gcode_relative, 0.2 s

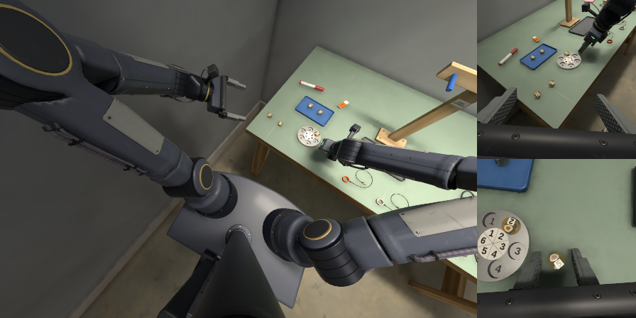R 475 -203 23, 50 0 -86, 0 -100 0, 42. L 378 188 221, 47 -72 -51, -88 -43 -20, 110. Camera 22 25 676, 32 16 -93, 44 -90 0

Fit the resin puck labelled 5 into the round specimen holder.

T1 G91 G1 X0.0 Y0.0 Z0.0 A0.0 B0.0 C0.0 S1.5
